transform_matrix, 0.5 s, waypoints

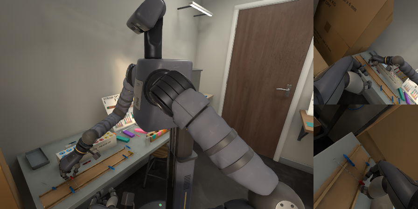R 450 -107 28, 14 -26 -96, 88 48 0, 6, tips 15 32 124, 16 61 126, 6 44 74, -10 40 66, -22 39 60. L 280 162 151, -17 -96 -24, -99 16 5, 6, tips 15 -32 125, 15 -62 125, 7 -44 74, -10 -40 66, -21 -39 59. Base. Camera 253 577 603, -34 -88 -32, -94 35 1
right matrix: -0.461 0.877 0.138 0.450 0.837 0.481 -0.260 -0.107 -0.294 -0.004 -0.956 0.028; gripper: 0.006; thumb: 0.015 0.032 0.124; index: 0.016 0.061 0.126; middle: 0.006 0.044 0.074; ring: -0.010 0.040 0.066; little: -0.022 0.039 0.060
left matrix: 0.008 -0.986 -0.166 0.280 -0.245 0.159 -0.956 0.162 0.969 0.048 -0.240 0.151; gripper: 0.006; thumb: 0.015 -0.032 0.125; index: 0.015 -0.062 0.125; middle: 0.007 -0.044 0.074; ring: -0.010 -0.040 0.066; little: -0.021 -0.039 0.059
base: 0.000 0.000 0.000

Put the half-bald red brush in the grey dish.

right matrix: -0.455 0.880 0.133 0.449 0.840 0.474 -0.265 -0.107 -0.296 -0.009 -0.955 0.024; gripper: 0.002; thumb: 0.015 0.037 0.124; index: 0.015 0.057 0.125; middle: 0.006 0.043 0.075; ring: -0.010 0.041 0.066; little: -0.021 0.039 0.060
left matrix: 0.008 -0.986 -0.166 0.280 -0.245 0.159 -0.956 0.161 0.970 0.048 -0.240 0.152; gripper: 0.007; index: 0.015 -0.063 0.125; middle: 0.007 -0.044 0.073
